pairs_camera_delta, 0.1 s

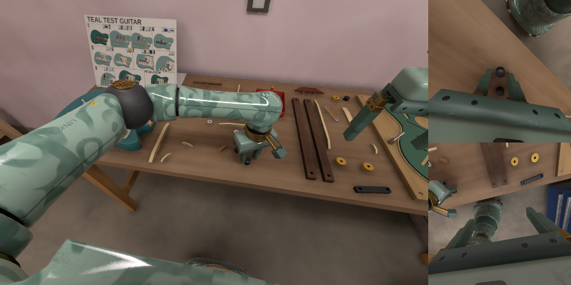R 317 -9 310, 0 62 79, 98 14 -11, 110. L 115 49 553, -1 61 79, -95 23 -19, 34. Base. Head 10 52. Camera 1359, 0 -62 -79

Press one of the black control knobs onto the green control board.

R: position x=+0 y=+0 z=+0 | L: position x=-1 y=+10 z=+12 rotation rx=+0.2 ry=+0.1 rz=-0.1 | base forward=+0 left=+0 turn_left=+0.0 | head pan=-0.1 tilt=+0.1
